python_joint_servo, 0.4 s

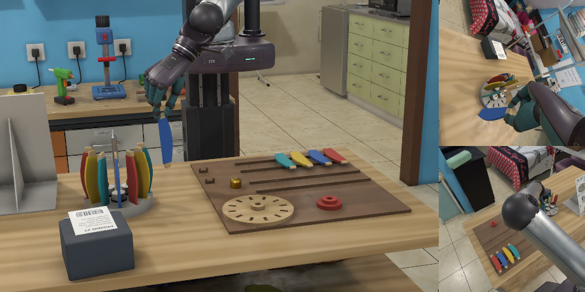R joints -21 57 -55 90 16 29 25, 575 -236 202, -23 -18 -96, 61 -79 0, 4, tips 16 32 125, 16 59 126, 7 44 65, -10 42 58, -22 41 52. Torso joints 830. Base. Camera 1966 -395 561, -93 20 -30, 21 98 -3
arm.servo_j([-0.374, 1.001, -0.960, 1.570, 0.288, 0.500, 0.443])
arm.gripper.move(0.004)
arm.move_thumb(0.016, 0.032, 0.125)
arm.move_index(0.016, 0.059, 0.126)
arm.move_middle(0.007, 0.044, 0.065)
arm.move_ring(-0.010, 0.042, 0.058)
arm.move_little(-0.022, 0.041, 0.052)
torso.move(0.830)
base.move(0.000, 0.000, 0.000)

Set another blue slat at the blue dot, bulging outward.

arm.servo_j([-0.219, 1.151, -0.978, 1.344, 0.311, 0.646, 0.532])
arm.gripper.move(0.000)
arm.move_thumb(0.015, 0.040, 0.123)
arm.move_index(0.017, 0.051, 0.123)
